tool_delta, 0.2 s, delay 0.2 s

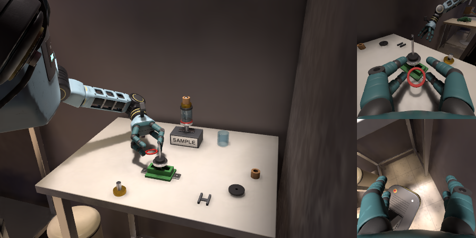R -3 583 381, 31 78 54, 76 14 -64, 112, tips 19 -66 131, 19 66 131, -19 66 131, -19 -66 131. L -99 470 813, 34 31 -89, -93 0 -36, 37, tips 19 27 131, 19 -26 131, -19 -28 131, -19 27 131. Base. Camera 1401, -1 42 91, 100 2 0

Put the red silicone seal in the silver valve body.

R500500499500500500500 L586499490535501490499t500500500i500500500m500502499r500500500 B500500500
